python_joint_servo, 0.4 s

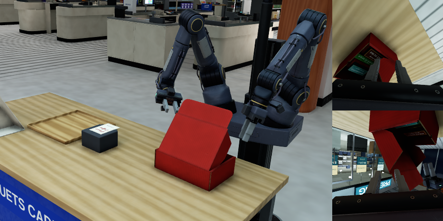R joints -18 38 -55 131 -70 -82 7, 461 -185 203, 73 64 -25, -68 70 -19, 30. L joints -24 24 -21 109 -3 31 -49, 493 153 186, 32 -19 -93, 78 60 15, 35. Torso joints 530. Base. Camera 1715 578 702, -80 -50 -32, -55 84 5
right.servo_j([-0.311, 0.660, -0.965, 2.288, -1.225, -1.440, 0.121])
right.gripper.move(0.030)
left.servo_j([-0.419, 0.418, -0.366, 1.904, -0.060, 0.535, -0.848])
left.gripper.move(0.035)
torso.move(0.530)
base.move(0.000, 0.000, 0.000)

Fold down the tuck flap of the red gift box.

right.servo_j([0.024, 0.738, -0.639, 1.827, -1.735, -1.763, -0.105])
left.servo_j([-0.355, 0.541, -0.251, 1.561, -0.201, 1.054, -1.306])
left.gripper.move(0.103)
torso.move(0.531)
base.move(0.000, 0.000, -0.001)
